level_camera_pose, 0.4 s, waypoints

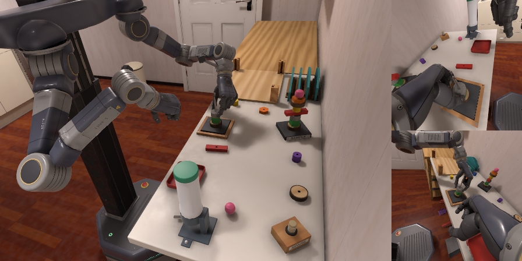R -139 456 718, -18 93 33, 87 0 49, 25, tips 15 19 124, 15 74 126, 6 44 74, -10 40 66, -21 39 59. L 39 529 848, -35 93 -13, -34 0 94, 19, tips 16 -23 124, 15 -69 125, 6 -45 63, -10 -43 56, -22 -42 51. Base. Camera 609, -5 59 81, 100 8 0
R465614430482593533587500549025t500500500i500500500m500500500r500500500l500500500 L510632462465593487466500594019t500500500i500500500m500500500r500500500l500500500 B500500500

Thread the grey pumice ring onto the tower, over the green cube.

R472617429477593530580500560025t500500501 L511630463465593487466500594017t500501500i500499500
